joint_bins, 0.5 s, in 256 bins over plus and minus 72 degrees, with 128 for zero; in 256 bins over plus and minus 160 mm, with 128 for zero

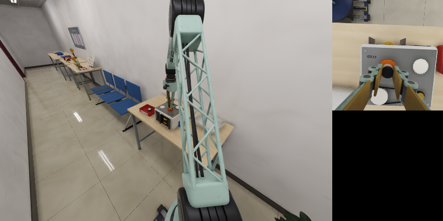R joints 41 41 91 0 49 55, 658 -556 232, 0 0 -100, 99 -10 0, 28. Torso joints 158. Camera 41 146 806, 57 -60 -56, -72 -69 0

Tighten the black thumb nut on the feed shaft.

128 128 128 128 127 205 26 128
